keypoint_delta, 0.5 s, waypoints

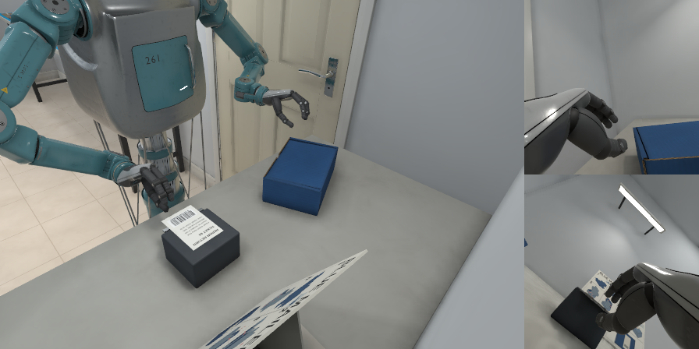R -204 475 552, 64 47 -60, 35 -88 -32, 31, tips 15 24 124, 21 70 125, 4 70 126. L 122 430 907, 48 57 -67, -80 60 -6, 32, tips 15 -24 124, 21 -70 125, 4 -71 126. Base. Camera 555, 2 58 82, 100 -3 0

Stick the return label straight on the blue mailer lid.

R530504467501497498497505501t500502500i500499500m500498499 L500500500503498500496503499t500500500i500500500m500499500 B500500500
